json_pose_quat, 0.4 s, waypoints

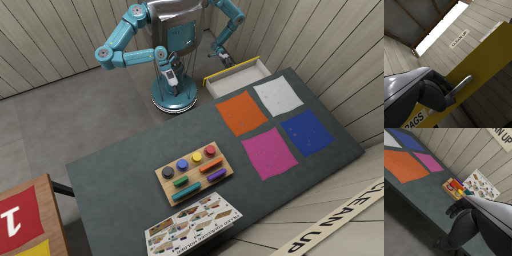R 450 -216 973, 0 0 -100, 100 0 0, 64, tips 15 8 125, 21 87 125, 4 87 125. L 298 338 710, 82 1 -57, -57 -1 -82, 0, tips 16 -39 123, 26 -53 124, 5 -54 124. Base. Camera 1116 -522 2016, -34 24 -91, 48 88 6
{"right": {"position": [0.450, -0.216, 0.973], "rotation": [0.002, -0.708, -0.707, -0.001], "gripper": 0.064, "thumb": [0.015, 0.008, 0.125], "index": [0.021, 0.087, 0.125], "middle": [0.004, 0.087, 0.125]}, "left": {"position": [0.298, 0.338, 0.710], "rotation": [0.329, -0.631, 0.622, -0.328], "gripper": 0.000, "thumb": [0.016, -0.039, 0.123], "index": [0.026, -0.053, 0.124], "middle": [0.005, -0.054, 0.124]}, "base": [0.000, 0.000, 0.000]}

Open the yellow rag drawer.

{"right": {"position": [0.449, -0.217, 0.974], "rotation": [0.001, -0.708, -0.707, -0.002]}, "left": {"position": [0.282, 0.336, 0.713], "rotation": [0.329, -0.628, 0.623, -0.329], "thumb": [0.018, -0.065, 0.111], "index": [0.020, -0.037, 0.116], "middle": [0.005, -0.047, 0.120]}}
